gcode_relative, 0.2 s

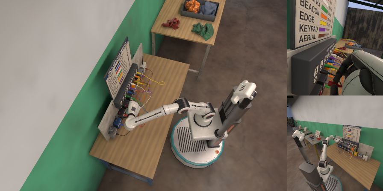R 742 -86 249, 29 -47 -84, -45 -84 31, 0, tips 25 52 155, 26 79 157, 9 64 89, -15 61 79, -31 59 72. Base. Camera 560 721 1819, 2 -50 -87, -100 5 -5

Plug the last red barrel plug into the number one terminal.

G91 G1 X15.1 Y-7.1 Z-0.4 A0.0 B0.0 C0.5 S0.4
M100 (index) 0.2 -1.5 -0.6
